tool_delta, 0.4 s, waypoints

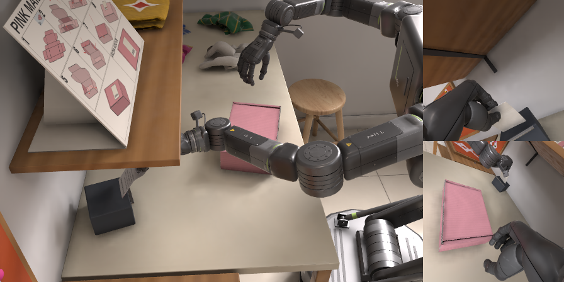R 129 807 1225, 0 100 0, -77 0 -64, 30, tips 15 25 124, 21 69 125, 4 69 125, -13 70 122, -27 72 109. L -209 787 819, -73 63 -24, 60 77 20, 0, tips 15 -39 124, 21 -50 125, 4 -52 125, -12 -47 121, -27 -49 109. Base. Camera 1750, -2 66 75, 100 2 0

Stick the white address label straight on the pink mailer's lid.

R501500500t500500500i500500500m500500500r500500500l500499500 L533557424504511508500t501493498i499504498m500502499r500500501l500499500 B500500500
